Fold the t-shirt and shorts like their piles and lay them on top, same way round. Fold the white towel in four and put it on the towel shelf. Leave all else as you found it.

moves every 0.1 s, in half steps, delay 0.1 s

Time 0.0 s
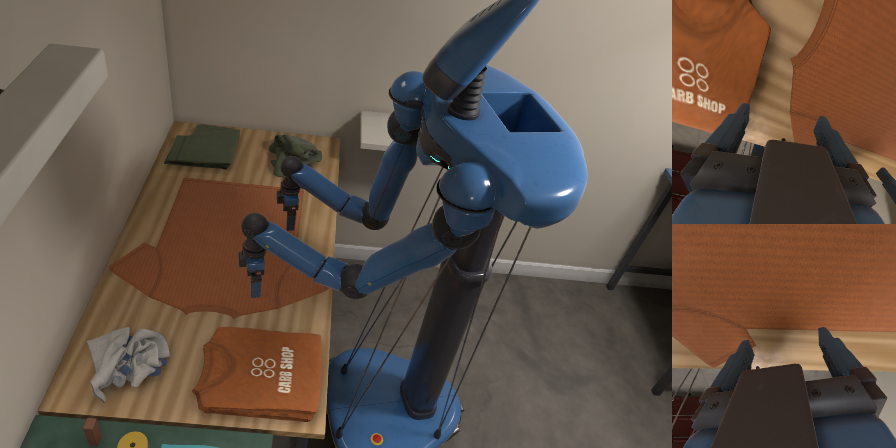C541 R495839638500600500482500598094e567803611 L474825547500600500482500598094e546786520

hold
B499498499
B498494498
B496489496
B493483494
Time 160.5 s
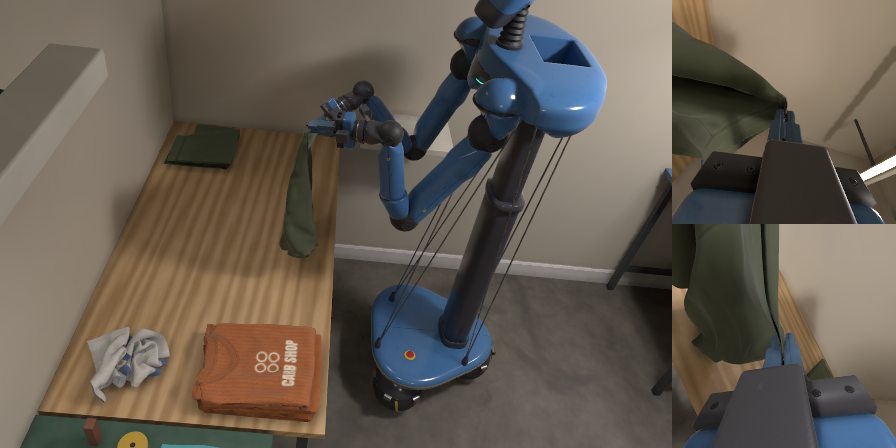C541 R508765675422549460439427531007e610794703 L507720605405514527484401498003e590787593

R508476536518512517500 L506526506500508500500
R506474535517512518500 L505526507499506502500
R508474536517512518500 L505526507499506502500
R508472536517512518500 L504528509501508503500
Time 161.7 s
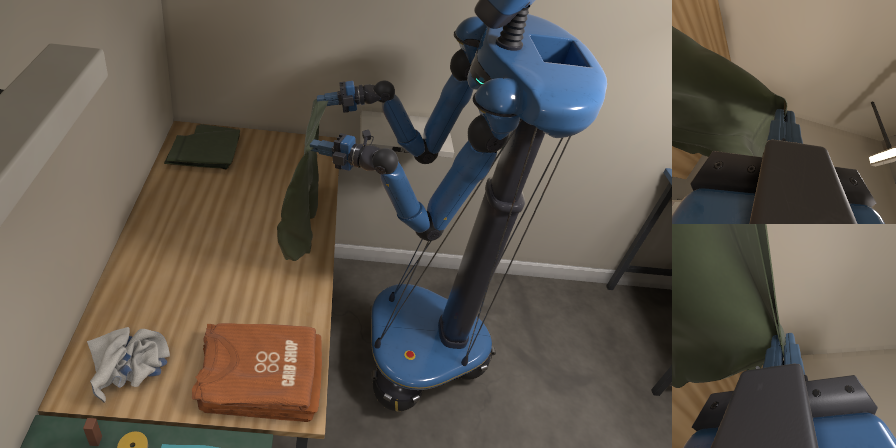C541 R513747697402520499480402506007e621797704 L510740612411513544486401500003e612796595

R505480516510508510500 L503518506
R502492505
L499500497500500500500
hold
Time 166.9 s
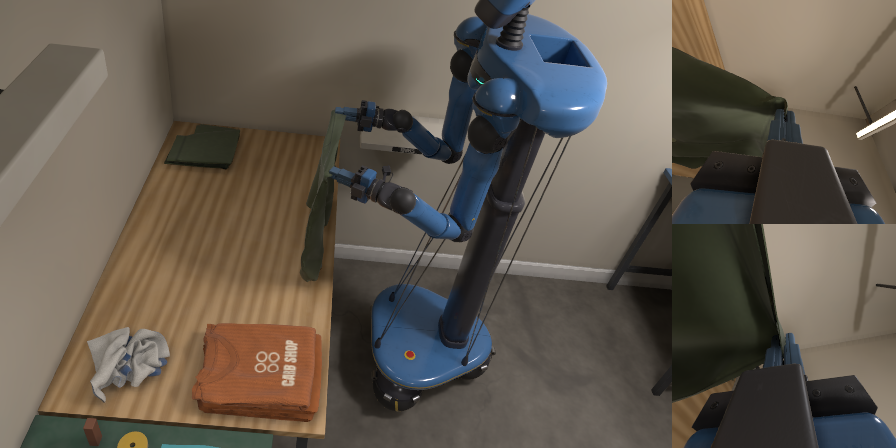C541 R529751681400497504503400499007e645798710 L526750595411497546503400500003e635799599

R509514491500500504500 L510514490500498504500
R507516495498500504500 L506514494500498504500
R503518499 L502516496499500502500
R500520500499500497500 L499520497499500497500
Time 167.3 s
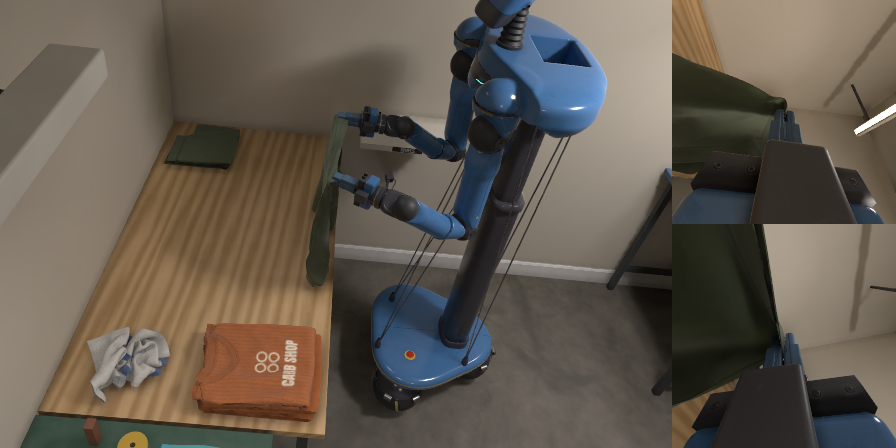C541 R531754679400494504506400499007e649798712 L528754593411494546506400499003e639798601

R499524502499500493500 L499522497500500496500
R499528502499500493500 L498526499499498493500
R497530501499500493500 L498528499499498493500
R497530501499500493500 L498528499499500493500
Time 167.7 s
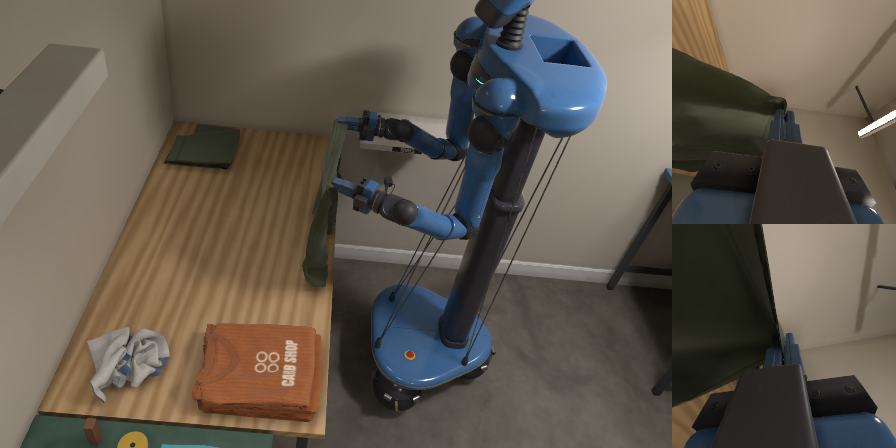C541 R531759679400498504502400499007e651797713 L527760593411498546502400500003e641798602

R492530502498502490500 L494528499500500491500
R485532503498502487500 L485530499499498488500
R474534502499500486500 L473532499499498486500
R465534502500500484500 L466532500500500484500
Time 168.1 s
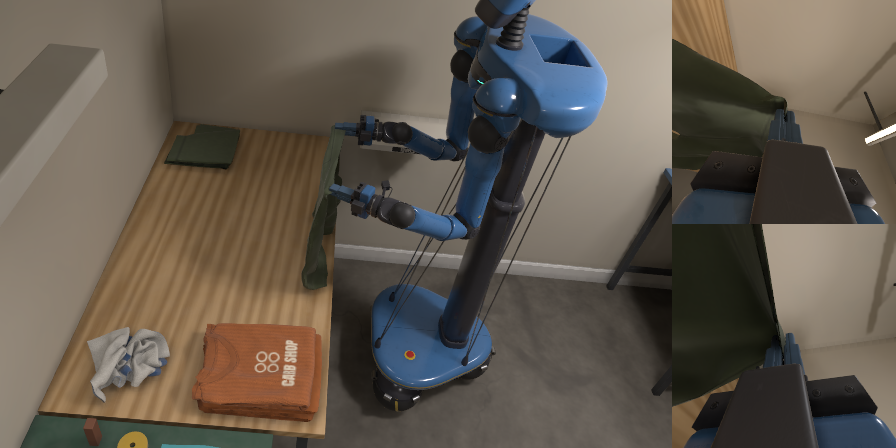C541 R529765679400504504496400500007e650798713 L526765593411503546496400500003e640798602

R458534503500500484500 L457534500499500486500
R453536502497500485500 L453534500499500486500
R451536503497500485500 L450534501500498484500
R449536502500500484500 L448534500499498486500
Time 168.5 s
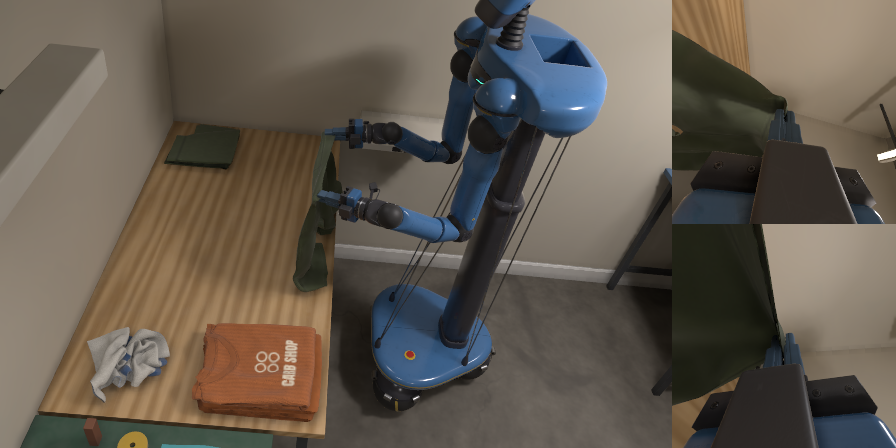C541 R520773679401515504485401501007e643798708 L517773594413514547485401500003e633799598

R449536502500500484500 L450534501499500486500
R452538504500500484500 L453534500500498484500
R455538503500500484500 L454534501497496485500
R458538503500500484500 L457534500497496485500
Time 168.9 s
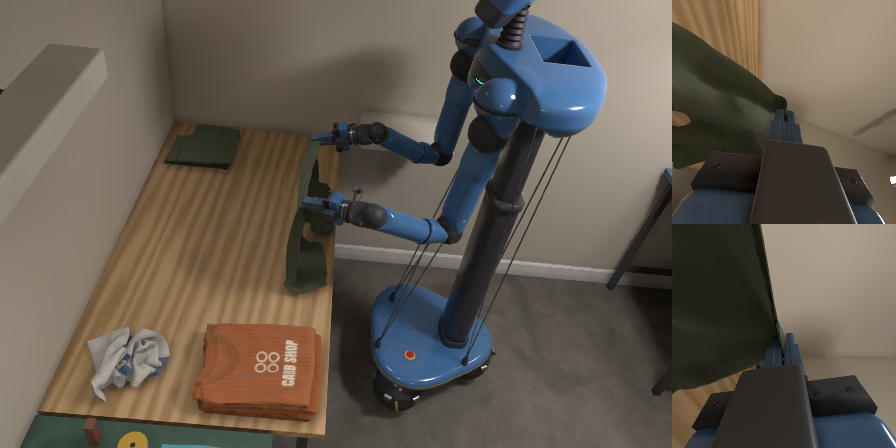C541 R509781680404526504474403501007e633799704 L506781594414524546474404501003e624798594

R458536503497500485500 L457536500497496485500
R458538503497502485500 L455536499497496485500
R456540502500502484500 L455536499497496485500
R455540503500500484500 L455538499497496485500
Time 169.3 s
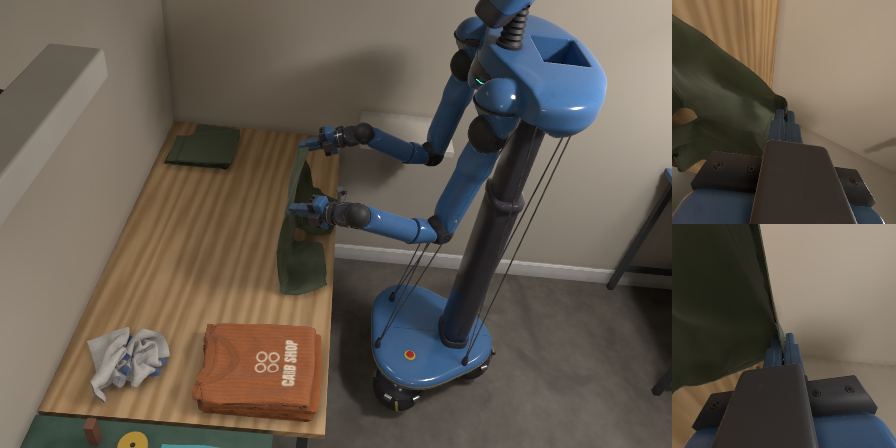C541 R498790680408538504462408502007e622797701 L495790595417535543462408502003e614796592

R455540503498500483500 L454538501497496485500
R456540502498500483500 L454538501497494485500
R455540503500500484500 L455538499497494485500
R455540503500500484500 L455538499497496485500
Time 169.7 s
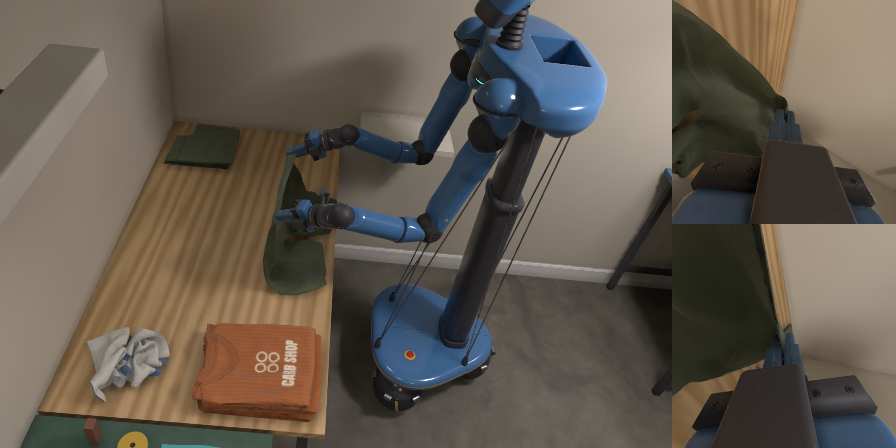C541 R489798680412548504452412502007e614795699 L486798595420544541453412502003e607794591

R455540503498500483500 L454538501497496485500
R458538503499500486500 L457536500497496485500
R474524502498500490500 L474522498498496490500
L492506498
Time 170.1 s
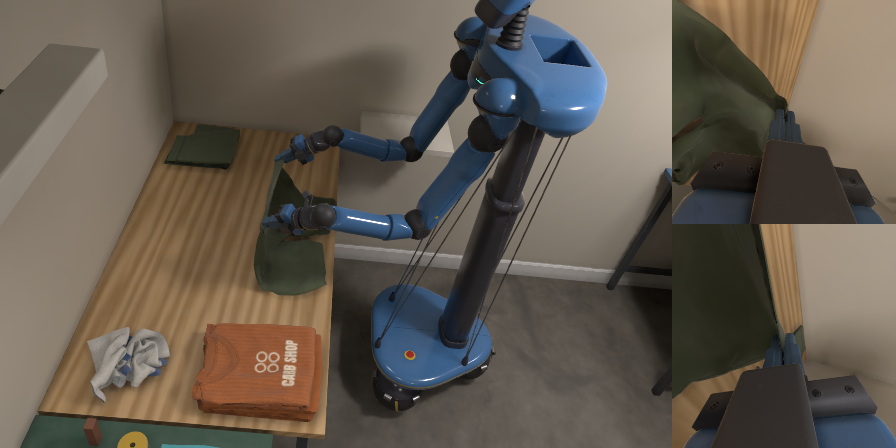C541 R479806681418557504443418502007e603791697 L476807595425554538443418503003e597790590

hold
hold
hold
hold
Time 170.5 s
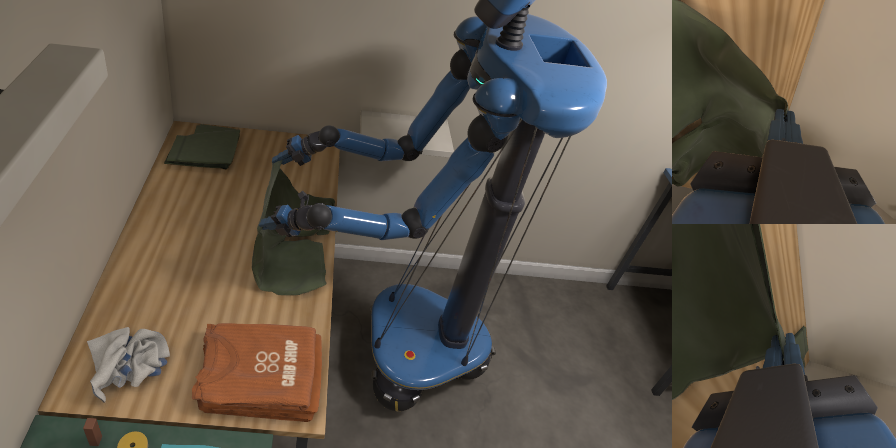C541 R478807681419558503442419502007e602791697 L475807595425555538442419502003e596790590

hold
hold
hold
hold
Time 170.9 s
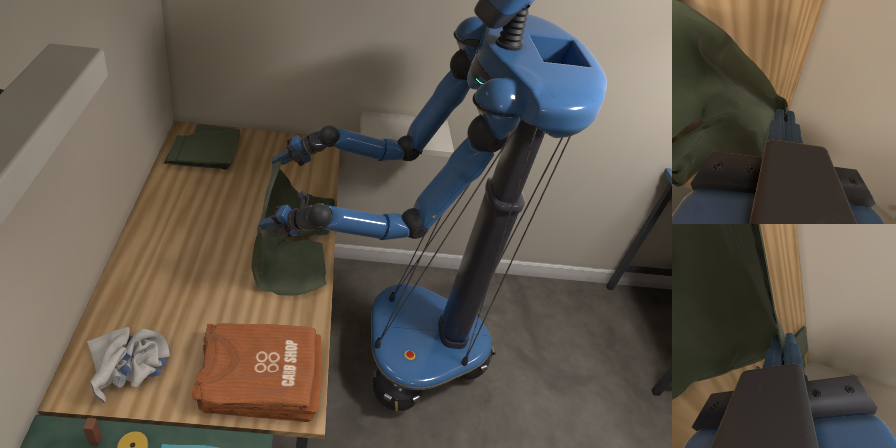C541 R478807681419558503442419502007e602791697 L475808595425555538442419502003e596790590

R504498502 L501494498
R502486501e500486500 L501484498e498484499
R502470501e500468500 L499468497e498466499
R502456501e498458499 L499454497e498456499
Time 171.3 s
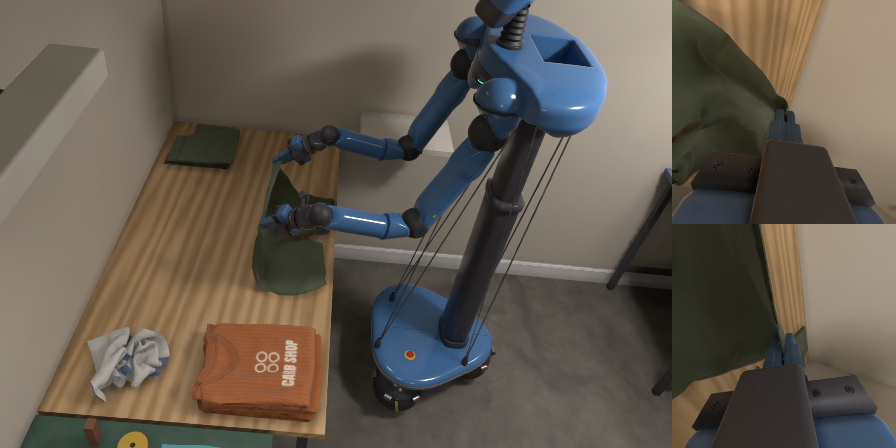C541 R478805681419558503442419502007e602787697 L475805595425555538441419502003e596786590

R502450501e498458499 L501446498e496456500
R502450501e497458501 L501448498e497458501
R502456501e500458500 L501454498e498458499
R502468501e502460501 L501466498e500458500
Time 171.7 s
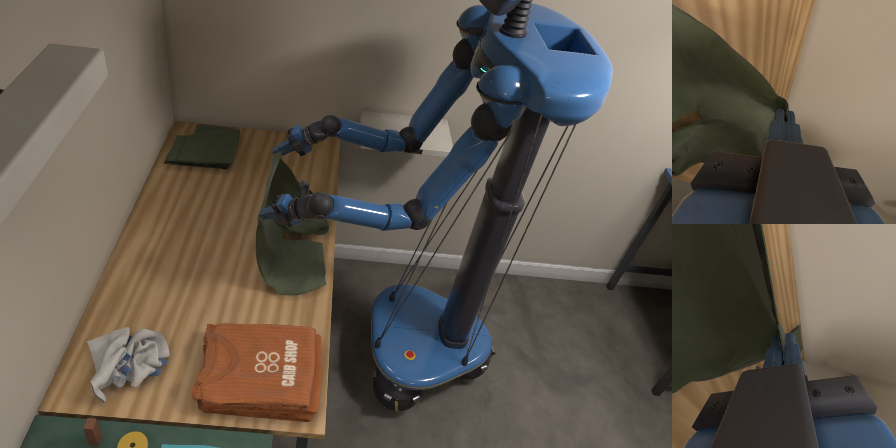C541 R478795681419559503442419502007e601780697 L475796595425555538442419502003e595779590

R500484500e502474501 L499482497e500472500
L499496497
R501502503
hold
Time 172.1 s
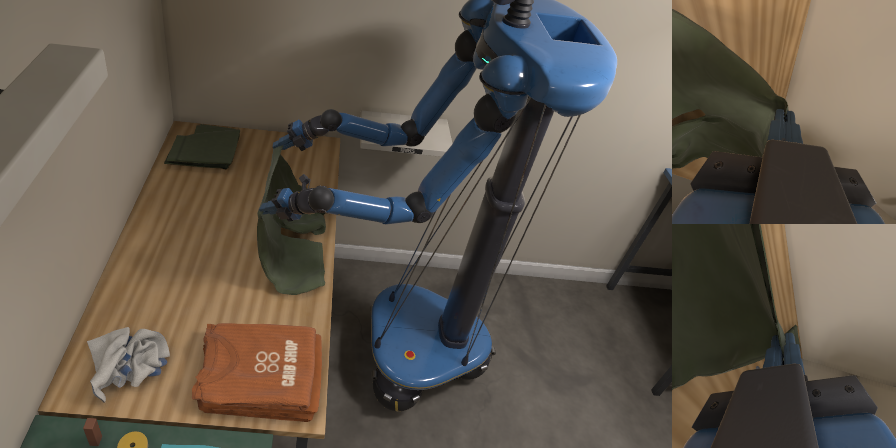C541 R478791681419558503442419502007e602774697 L475791595425555538442419502003e596773590

hold
hold
L501496498
R504496500500500500500 L504494497
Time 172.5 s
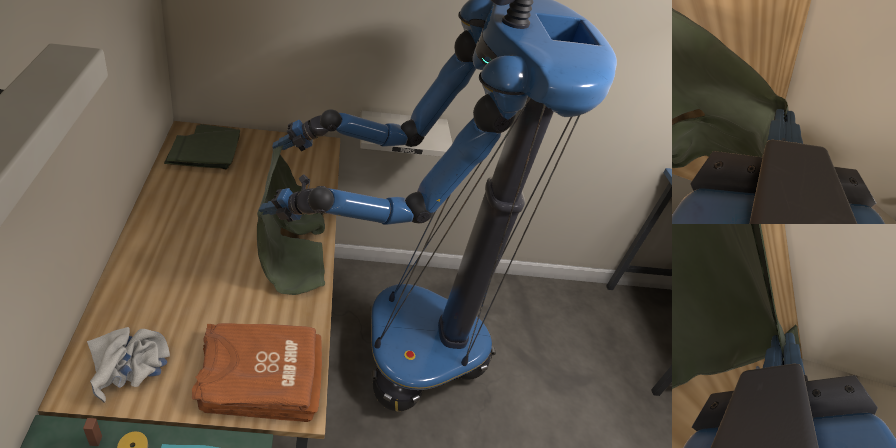C541 R478791681419559503442419502007e602774697 L475792595425555538441419502003e596774590

R521478500501500507500 L517476498499500506500
R537460499500500513500 L534456495500502513500
R547450500500500516500 L546446495501504519500
R550446499500502518500 L549444497503504520500
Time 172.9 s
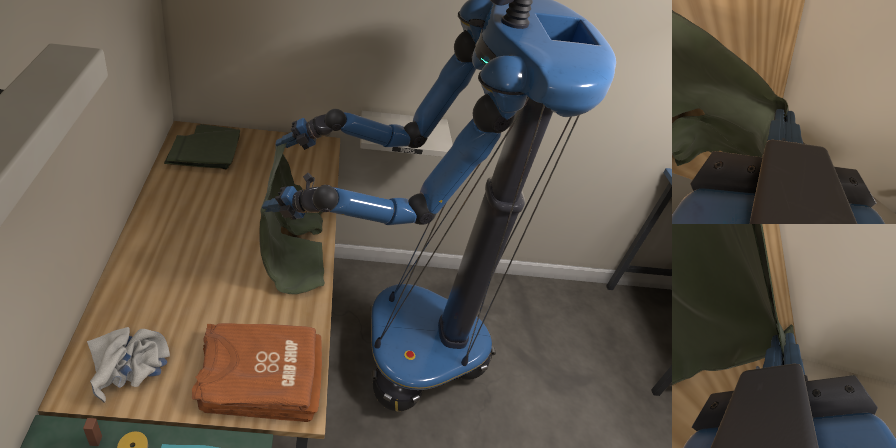C541 R482787681416554503446416502007e606776698 L478787595423551539445416503003e600775590

R548448499500502518500 L548446496501504519500
R546452499500500518500 L545450497501504519500
R544454498500500518500 L543452496502502517500
R546454499500500518500 L543452496502502517500
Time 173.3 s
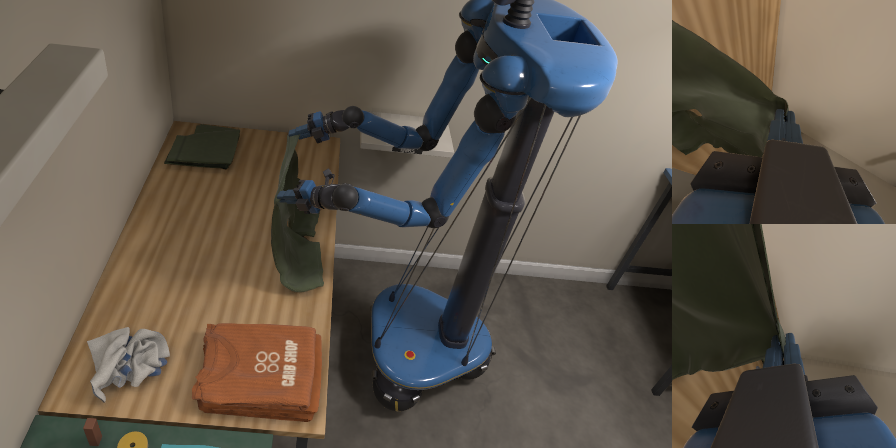C541 R494775680409541504459409502007e620780700 L490775595418537543460409502003e612779591

R546454499500500518500 L545452497501504519500
R547456500501500519500 L547454498501504519500
R550456499500500516500 L549454497502502517500
R551454498500500516500 L549452497500500516500
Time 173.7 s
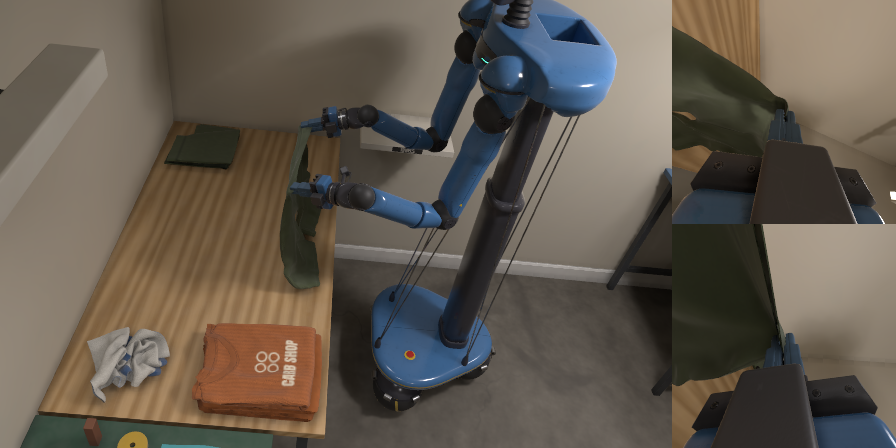C541 R502766680405529504471404501007e627782702 L499766594415527545470404502003e618781593

R553454499500500516500 L551452498500500516500
R555454500499500515500 L554452497500500516500
R555452500499500515500 L556452498500500516500
R556454498499500515500 L557452499500500516500
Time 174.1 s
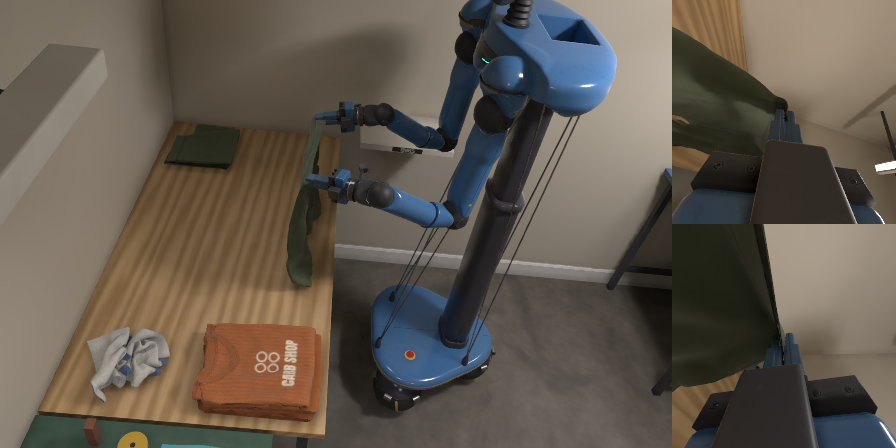C541 R514756680402518504482402500007e637782705 L510756594413517546482402501003e627782595

R556456498500500513500 L556454498501500514500
R553458499501500514500 L551458498500500513500
R546464499500500516500 L545464497499500515500
R538470500499500515500 L539468498500500516500
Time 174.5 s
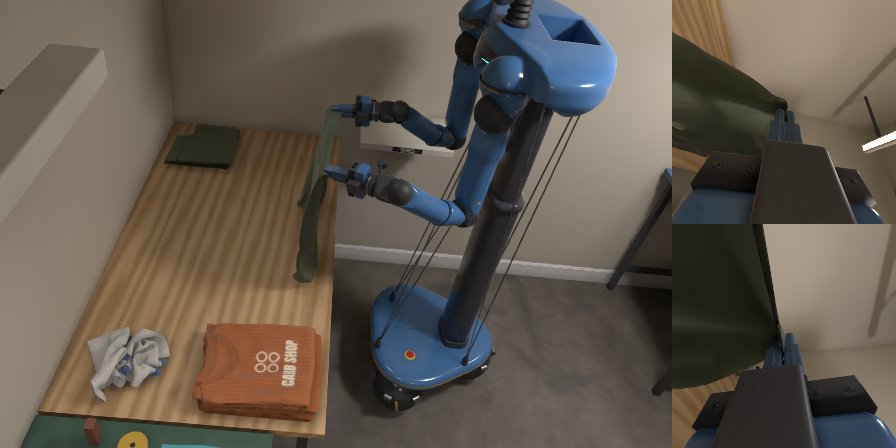C541 R526746679400508504492400500007e645782710 L522746594411507546492400501003e635782599

R530478500499502515500 L530476498500498516500
R523484499500502513500 L522482496501498514500
R516490500500500509500 L514488499502500510500
R511494501499500506500 L510492498499500506500
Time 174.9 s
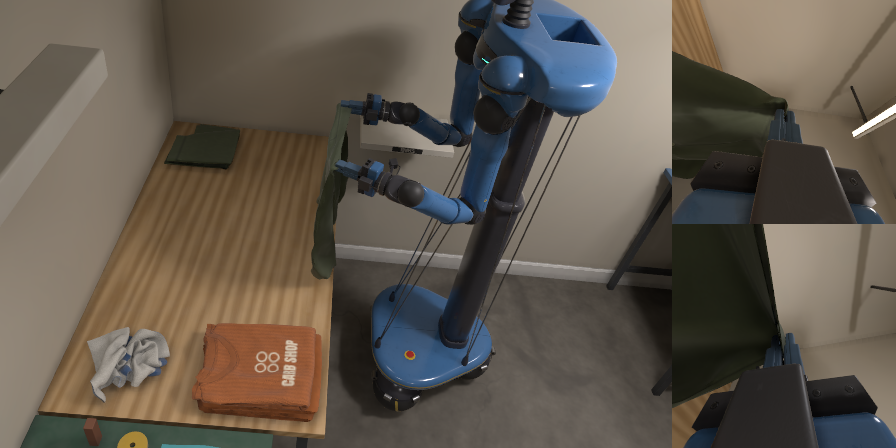C541 R533741679400497505503400500007e651781714 L529741593411497545504400500003e641782603

R506496501500500504500 L507496499
R504498500 L504498500501500503500
L503498499
hold
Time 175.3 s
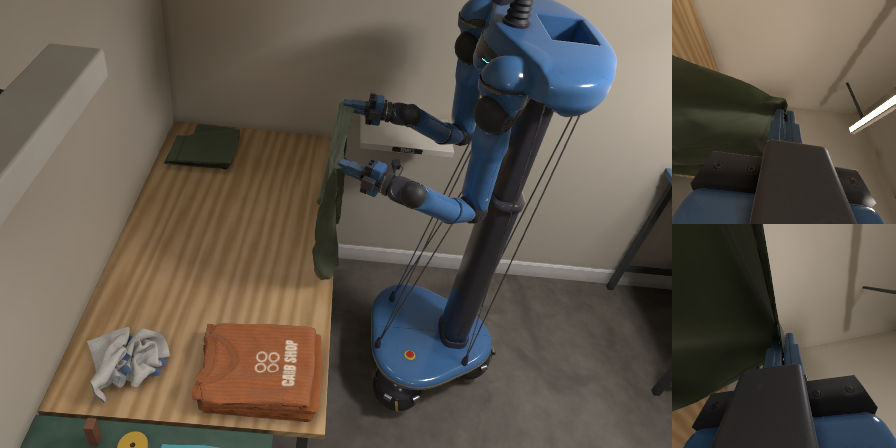C541 R535741679400494504506400500007e653781715 L531740593411494546507400500003e643782604

hold
hold
hold
hold
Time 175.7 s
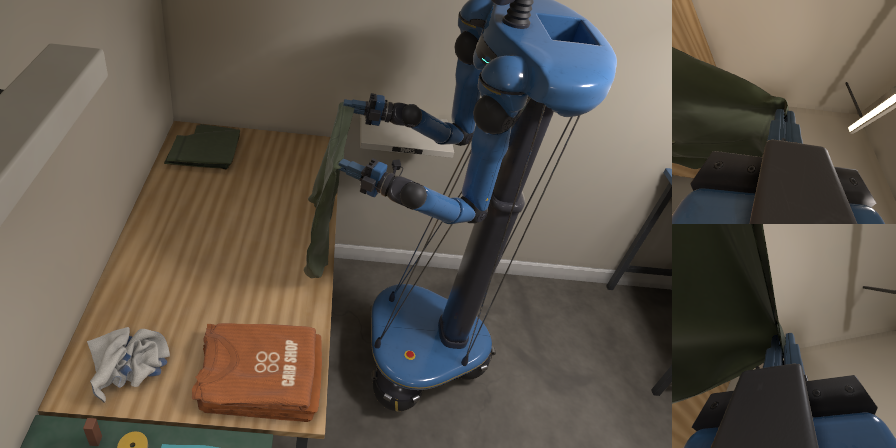C541 R535741679400494504506400500007e653781715 L531740593411494546507400500003e643782604

hold
hold
hold
hold
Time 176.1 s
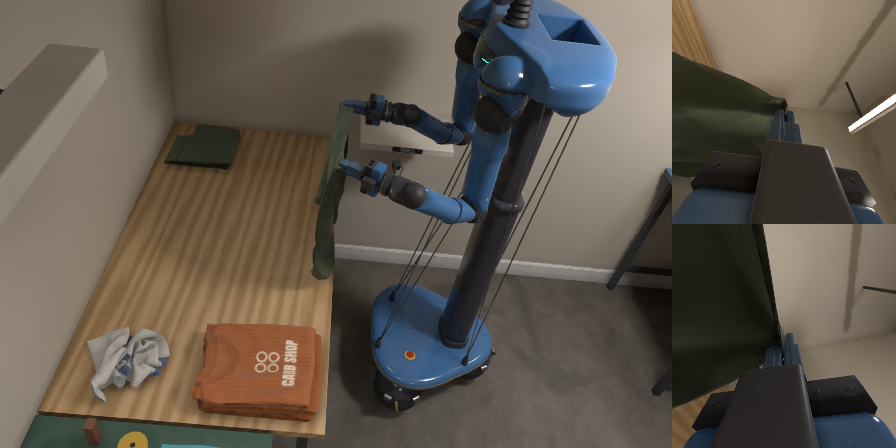C541 R535741679400494504506400500007e653781715 L531740593411494546507400500003e643782604

hold
hold
R497510501500500500500 L498510499499500497500
R496524500500500496500 L496524500500500496500
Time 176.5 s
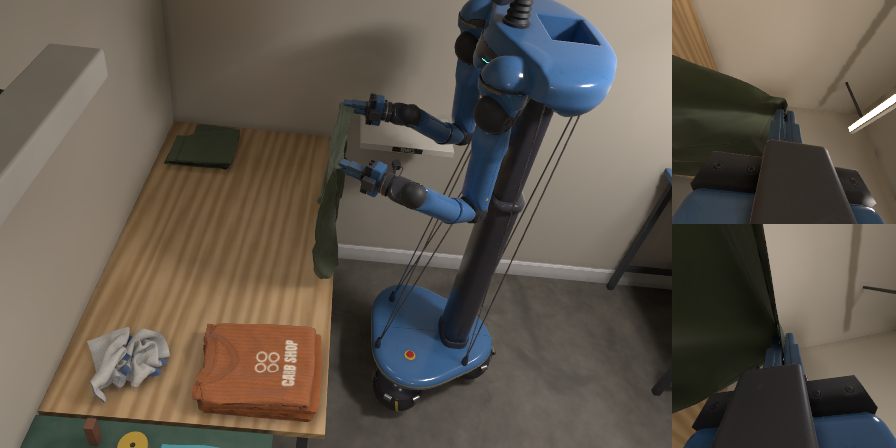C541 R534741679400494504506400500007e653781715 L531741593411494546506400500003e643782604

R490530502499500493500 L491530500500498496500
R486530501 L485530499498498495500
R483530502500500496500 L482530500498500495500
R478532502499500493500 L478532499499500493500
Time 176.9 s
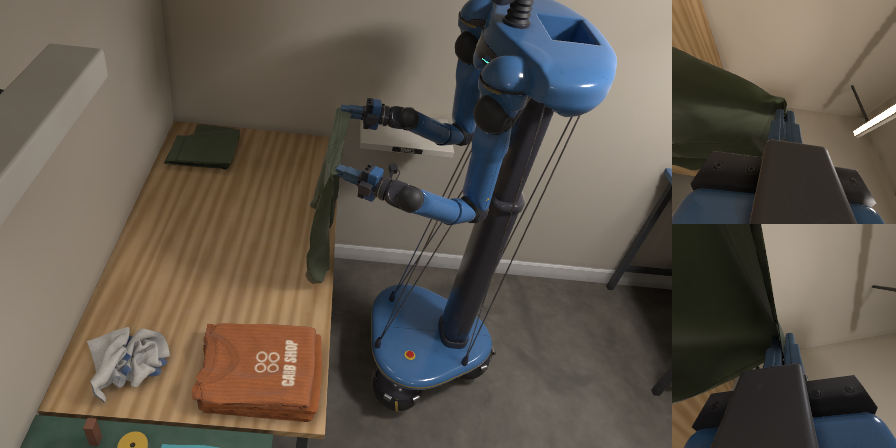C541 R532748679400498504502400500007e653781715 L528747593411498546502400501003e643782603

R470532502498500490500 L469532499501498489500
R461534502500500487500 L460534499500498487500
R446536503500500484500 L448536500500500484500
R436536505500500482500 L436536500500500484500
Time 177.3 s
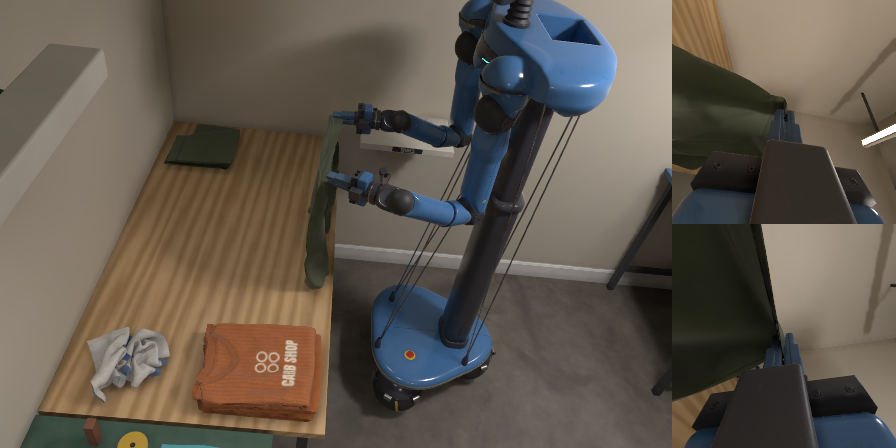C541 R526754679400505504495400500007e649781712 L522754593411505546495400501003e639782601

R433538503500500482500 L432536500498498483500
R433540503500500484500 L432538500498498483500
R435542504500500484500 L435542499500500482500
R437544503499500481500 L438544501500500482500
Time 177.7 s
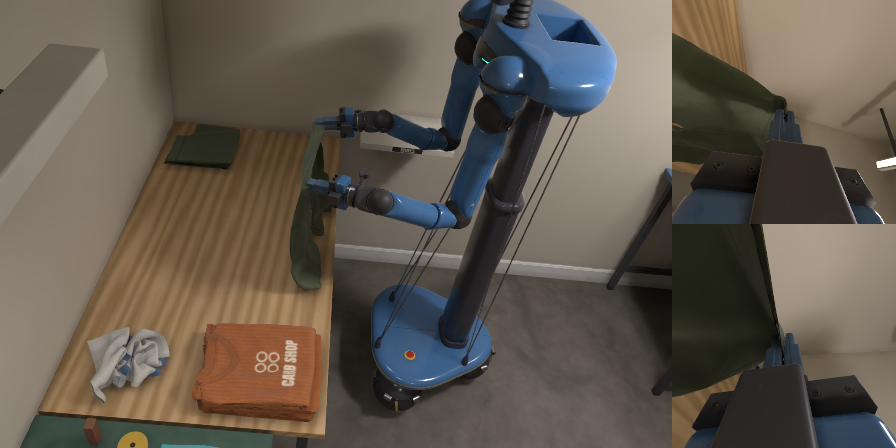C541 R511763680402518504482402501007e637782706 L507763594413517546482402502003e627782595

R439546504499500481500 L441546500499498481500
R441548505499500481500 L439548499499498481500
R444550504499500481500 L442548499498498483500
R446548503500500482500 L446548499498498483500
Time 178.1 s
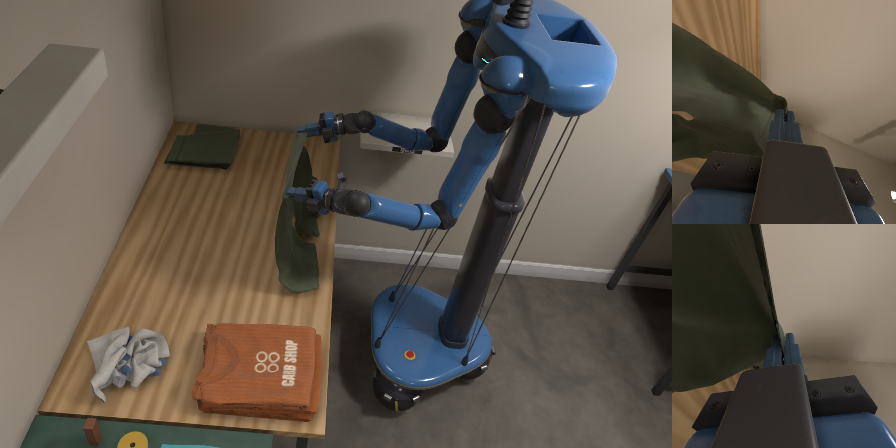C541 R497774680405531504469405502007e625781701 L493773595416529546468405501003e615780592

R452544501500500484500 L451544499497496485500
R456542502500500487500 L455540499498496487500
R460540503499500488500 L460540499497496489500
R462538503498500490500 L462538498497494489500
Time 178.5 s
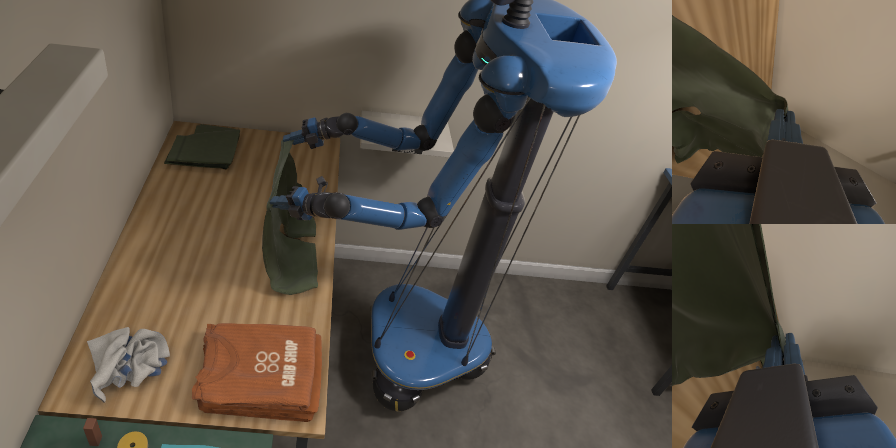C541 R484785681410543504457410502007e611778699 L481785595420540544457410502003e603777590

R462536503499500488500 L462538498497494489500
R464538504499500488500 L464538499497494489500
R467536503499500488500 L467536498497494489500
R470536502501500489500 L470534497497494489500
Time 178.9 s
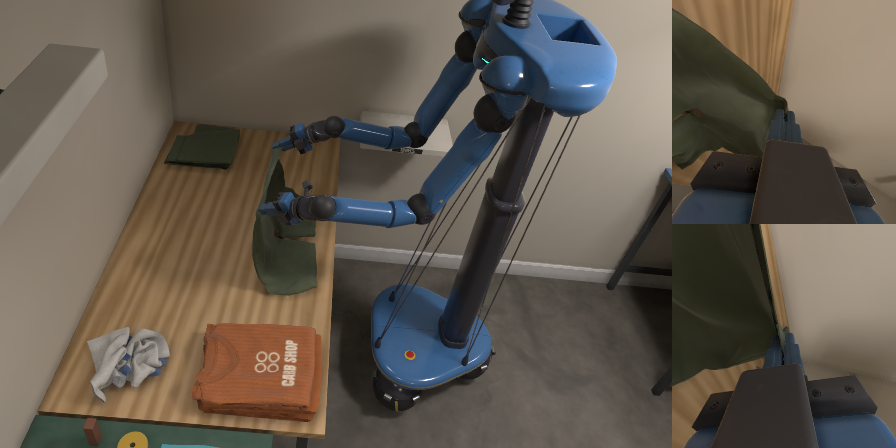C541 R477793681413550504450413502007e605776698 L473793595421546541451413503003e597774589

R474532502501500489500 L472532497497494489500
R478530502498500490500 L477530497497496489500
R487516502 L488516498
R496504503499500497500
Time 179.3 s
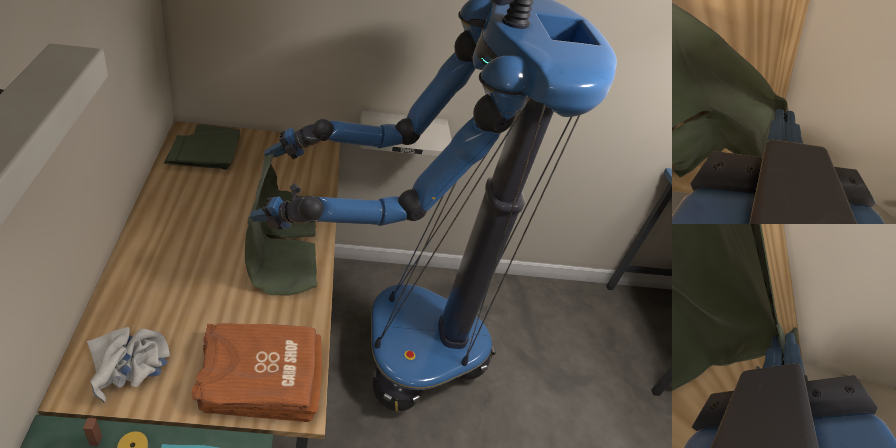C541 R470801681418557503443418503007e597772697 L467800595424553538443418503003e590770589

L502498496
hold
hold
hold
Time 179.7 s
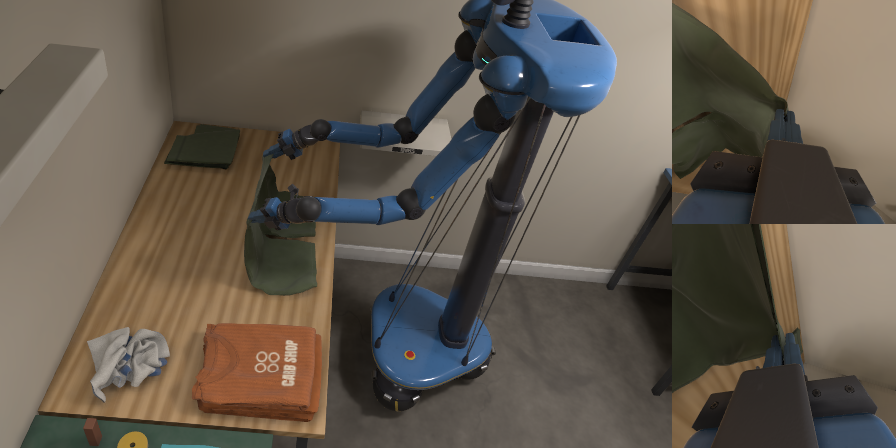C541 R470801681418558503443418503007e596772697 L466801595425554538443418503003e589770589

hold
hold
hold
hold
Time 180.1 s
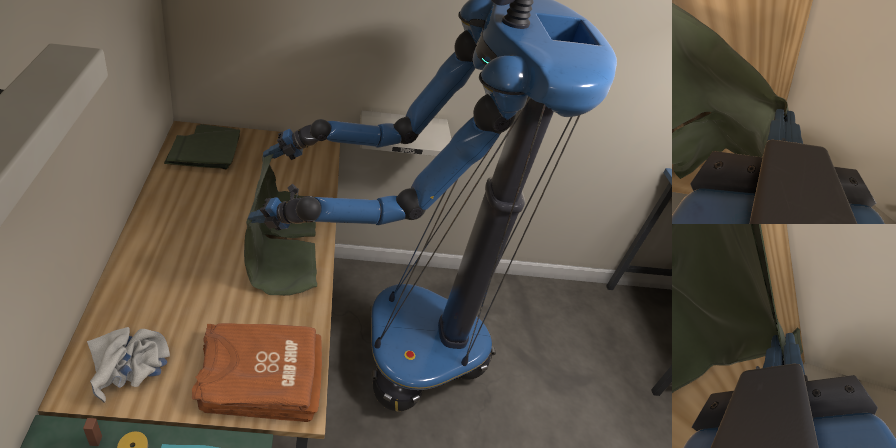C541 R470801681418558503442418503007e596772697 L466801595425554538443418503003e589770589

R504498502
R504498502 L504498497
R505498503 L505498498 B501501500
R505498503 L505498498 B503502500
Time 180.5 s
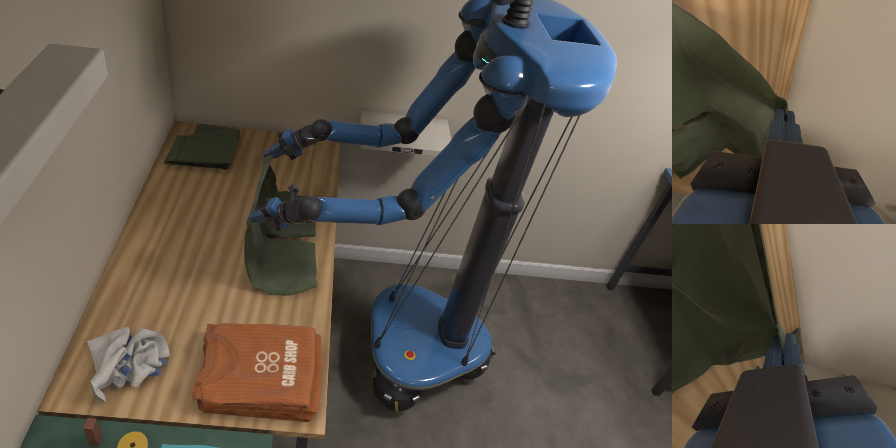C541 R470801681418558503442418503007e596772697 L467801596425554538443418503003e589770589

R507498504 L505498498 B503502500
R506500506 L507500499 B503502500
R508500506 L509500500 B504502500
R512498507 L512498502 B505502500
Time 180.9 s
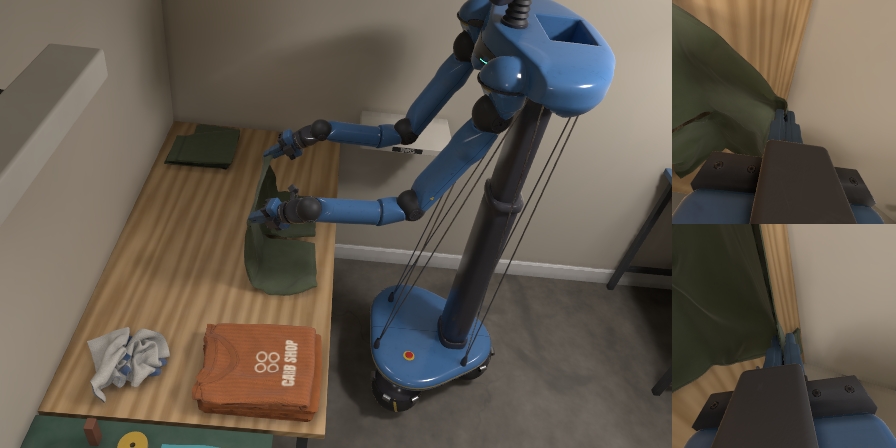C541 R470801681418558503442418503007e596772696 L466801595425554538443418503003e589771589

R514498508 L512498504 B506502500
R514498508 L512498504 B506503500
R514500508 L514498503 B506504500
R514500508 L517500502 B507504500
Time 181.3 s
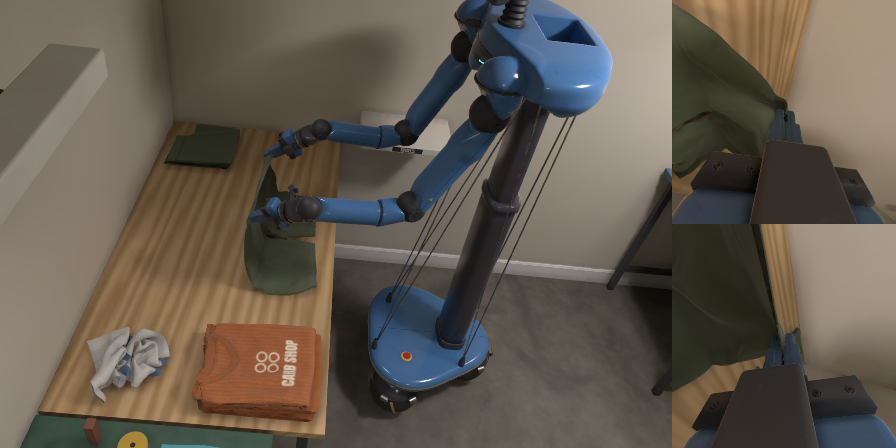C541 R470801681418558503442418503007e596774696 L466801596425554537443418503003e589773588

R519498508 L517498502 B508504500
R518498509 L518500505 B508504500
R518500512 L519498508 B509505500
R521498511 L520498509 B510505500
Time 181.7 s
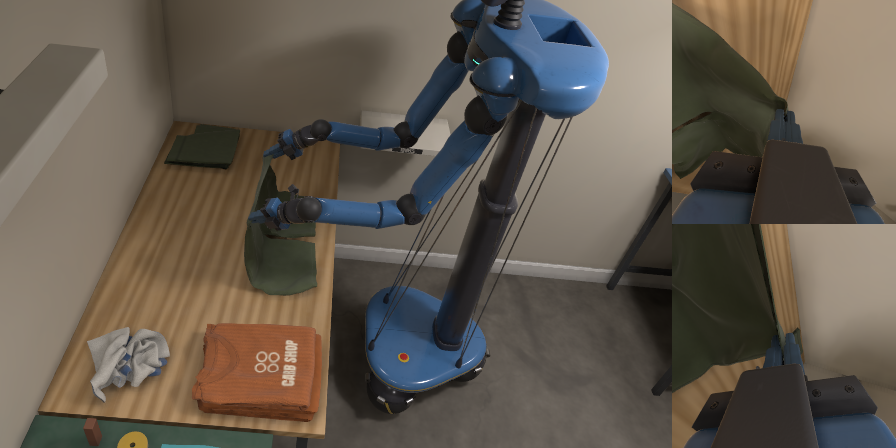C541 R470801681418558503442418503007e596775695 L466801595425554538443418503003e589774588

R521500511 L521500507 B510505500
R521500511 L522500505 B510505500
R523498512 L524498506 B511506500
R526498511 L523498508 B511506500
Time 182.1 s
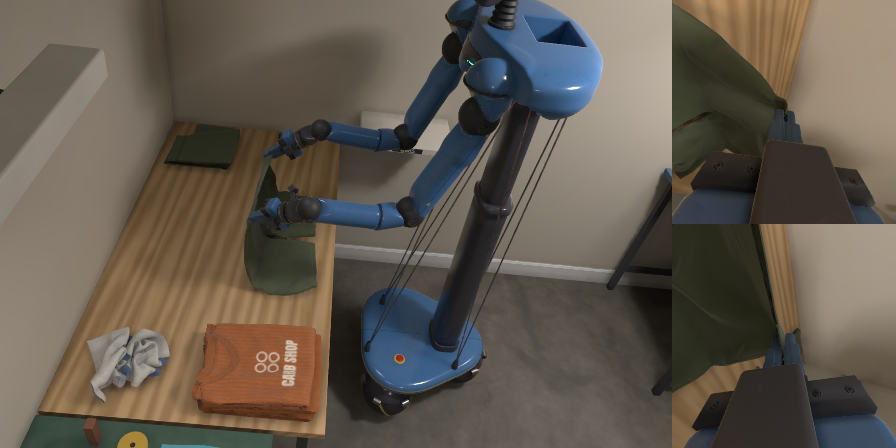C541 R470801681418558503442418503007e596777694 L466801595425554537443418503003e589777587

R526498511 L525498509 B511506500
R526500514 L527498510 B512506500
R526498514 L527498510 B513506500
R526498514 L527500510 B513507500
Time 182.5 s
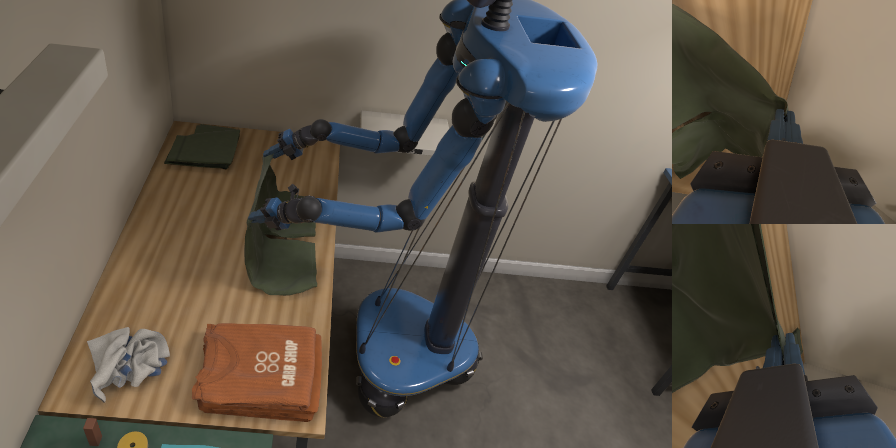C541 R470801681418558503443418503007e596779693 L466801595424554537443418503003e589778586

R528500515 L527500510 B513507500
R531500514 L528498511 B513507500
R531498514 L531498510 B514507500
R530498516 L531498510500498500500 B514507500
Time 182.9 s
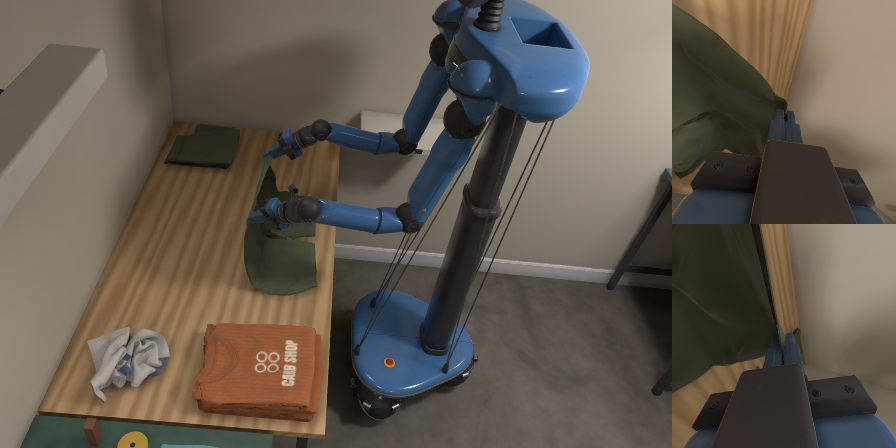C541 R470801681418558503442418503007e596780692 L466801595425554537443418503003e589780584

R530498516 L530500511 B514507500
R530498516 L529498513 B514508500
R530500516 L530498511 B515508500
R531500514 L531500510 B515508499
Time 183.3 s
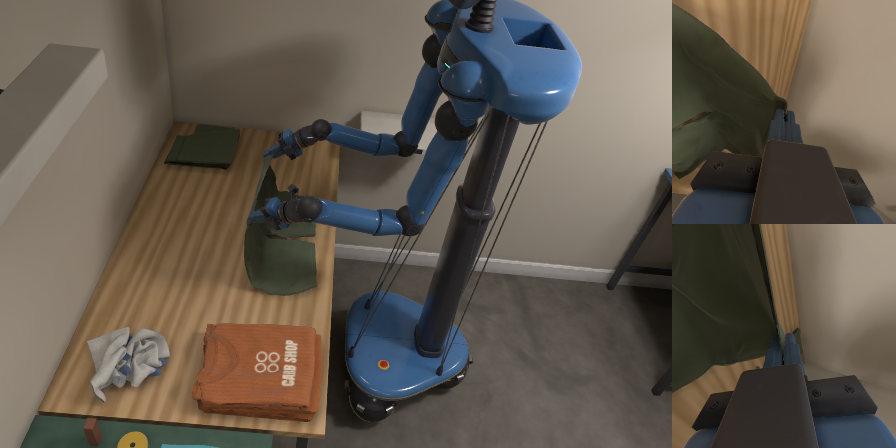C541 R470801681418558503442418503007e596782690 L466801595424554537443418503003e589781582

R533498515 L533500511 B515508500
R532498517 L532498512 B515508500
R532498517 L532498512 B515507500
R534500516 L532498512 B515507500
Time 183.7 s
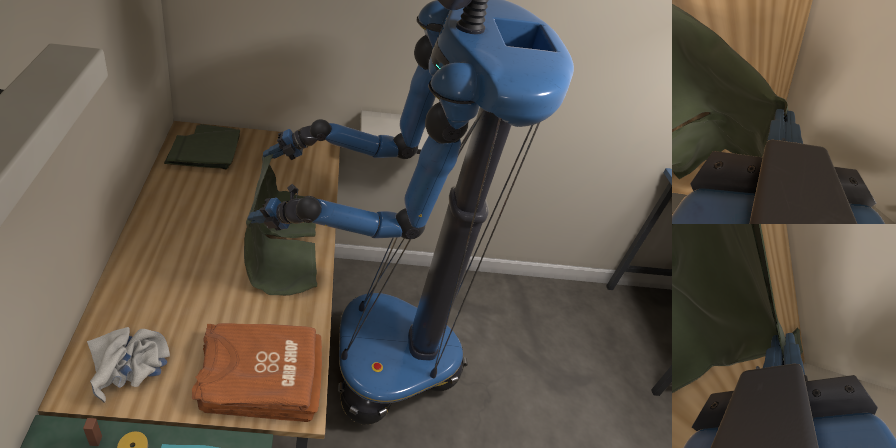C541 R470801681418558503442418503007e596782688 L466801595424554537443418502003e589782580

R532498517 L534498513 B515508500
R532498517 L532498512 B515508500
R533498515 L533500511 B515508500
R533498515 L533500511 B515508500
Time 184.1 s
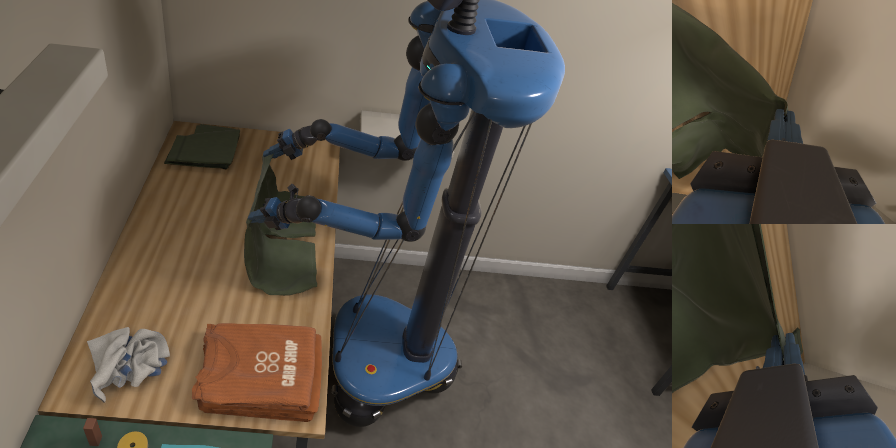C541 R470801681418558503442418503007e596782686 L466801595424554537443418502003e589782578

R533500515 L530498511 B515508500
R530498516 L530498511 B515508500
R530498516 L532498512 B515508500
R531500514 L530500511 B514507500
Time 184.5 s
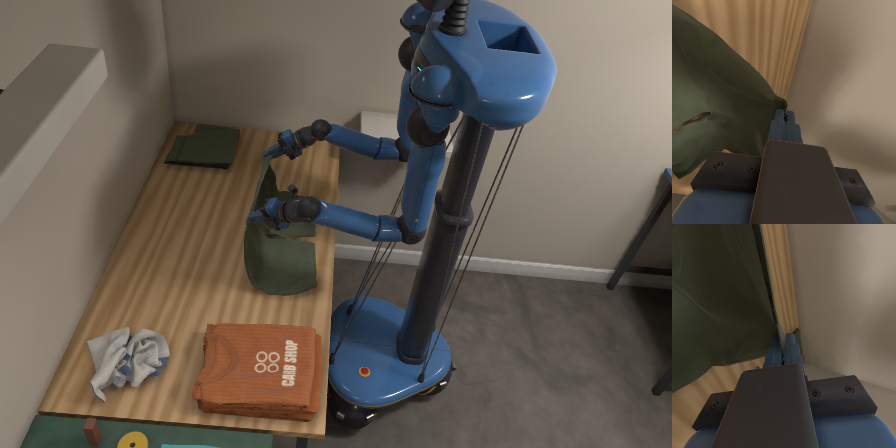C541 R470801681418558503442418503007e596782682 L466801595424554537443418503003e589782574

R531498514 L530498511 B514507500
R530498516 L530498511 B514507500
R530498516 L531498510 B514507499
R529498513 L528498511 B513507499
